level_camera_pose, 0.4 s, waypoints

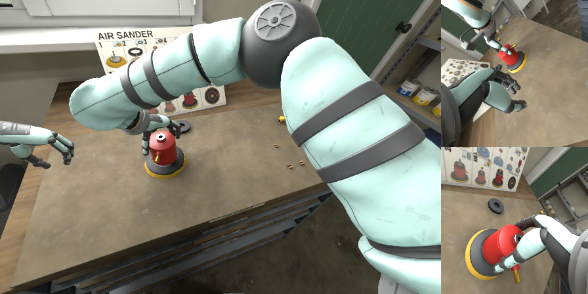R -128 374 342, 0 100 0, 67 0 74, 81, tips 12 -9 104, 20 87 105, 5 87 105. L -340 357 250, 0 100 0, -86 0 -51, 24, tips 13 -21 105, 20 -58 105, 6 -57 105. Base. Head -21 36. Camera 477, 6 74 67, 100 -8 0
R468594335500600500567500574081t500500500i500500500m500500500 L415589313500600500414500449024t500500500i500500500m500500500 B500500500 E500500

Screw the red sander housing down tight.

R468592335500600500563500578081i500499500 L415589313500600500414500449023i500501500
